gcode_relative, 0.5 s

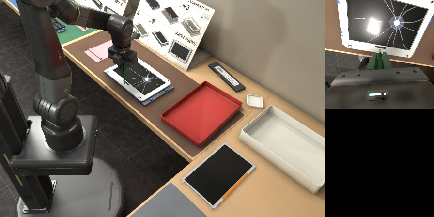R 289 217 82, 1 1 -100, 84 -55 0, 17. Base. Camera 370 -765 900, 7 69 -72, 100 -4 5

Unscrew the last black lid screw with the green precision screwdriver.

G91 G1 X-0.4 Y0.2 Z0.1 A0.0 B0.0 C64.3 S7.6
